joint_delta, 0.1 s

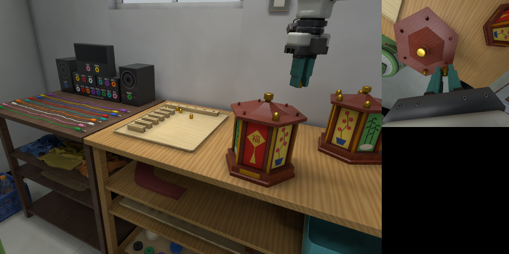R joints 106 84 -93 76 -95 86 -75, 563 -504 286, 0 0 -100, 71 -70 0, 17. Torso joints 536. Base. Camera -140 -536 415, 82 42 -39, 46 -89 3

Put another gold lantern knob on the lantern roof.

R505491493478493489465493 B500500500
